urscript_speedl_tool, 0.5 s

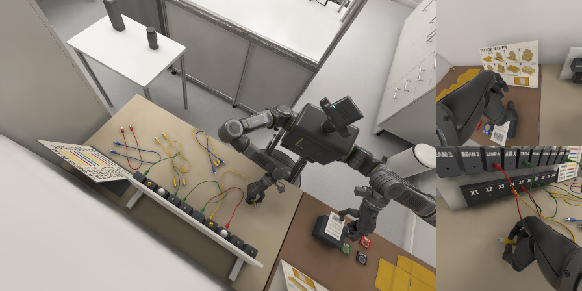R 285 1074 196, 7 85 -53, -99 0 -13, 1, tips 18 35 106, 19 57 108, 7 45 63, -10 42 57, -22 42 51. L 541 785 68, -28 96 -1, -5 0 100, 12, tips 17 -28 106, 17 -66 108, 7 -43 74, -10 -40 66, -22 -39 59. Base. Camera 1105, 8 89 44, 100 -9 0

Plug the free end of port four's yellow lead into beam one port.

speedl(in_tool([0.099, -0.007, -0.072, -0.17, -0.01, 0.39]), a=5) # right
rq_move(254) # right
set_thumb([0.000, 0.000, 0.000]) # right
set_index([0.000, 0.000, 0.000]) # right
set_middle([0.000, 0.000, 0.000]) # right
set_ring([0.000, 0.000, 0.000]) # right
set_little([0.000, 0.000, 0.000]) # right
speedl(in_tool([0.000, 0.001, 0.000, 0.00, 0.00, 0.00]), a=5) # left
rq_move(222) # left
set_thumb([0.000, 0.000, 0.000]) # left
set_index([0.000, 0.000, 0.000]) # left
set_middle([0.000, 0.000, 0.000]) # left
set_ring([0.000, 0.000, 0.000]) # left
set_little([0.000, 0.000, 0.000]) # left
set_base([0.000, 0.000, 0.000])
